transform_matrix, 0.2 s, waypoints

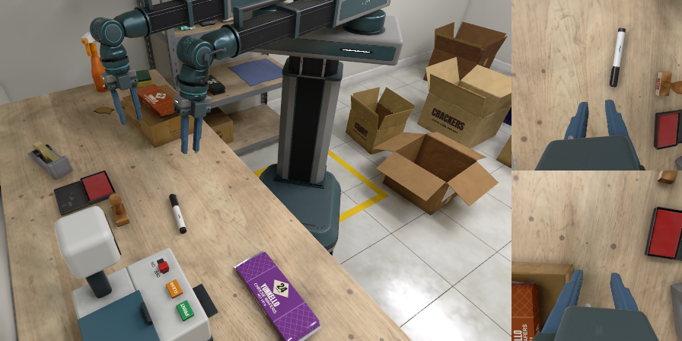R 605 -468 144, 9 8 -99, 74 -67 1, 36. L 707 -247 148, 21 -9 -97, 73 -65 22, 22. Camera 1375 73 692, -74 -16 -65, -22 98 1
right matrix: 0.661 0.744 0.095 0.605 0.740 -0.668 0.084 -0.468 0.126 0.014 -0.992 0.144; gripper: 0.036
left matrix: 0.653 0.727 0.212 0.707 0.754 -0.652 -0.087 -0.247 0.075 0.216 -0.973 0.148; gripper: 0.022

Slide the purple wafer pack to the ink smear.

right matrix: 0.665 0.737 0.116 0.643 0.730 -0.675 0.106 -0.441 0.157 0.014 -0.988 0.145
left matrix: 0.656 0.715 0.242 0.732 0.750 -0.653 -0.107 -0.223 0.081 0.251 -0.964 0.150
